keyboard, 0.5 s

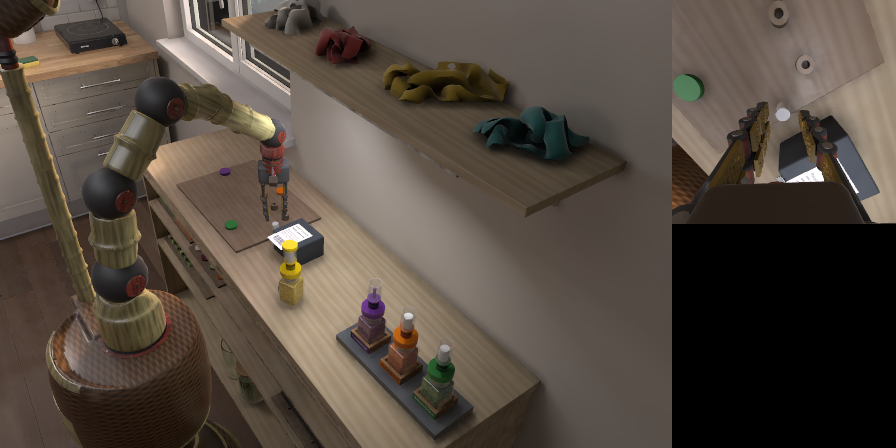R -167 1027 1428, 0 100 0, 99 0 13, 37. Base. Camera 1112, 1 60 80, 100 -2 0

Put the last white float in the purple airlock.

> a1 f23 w1
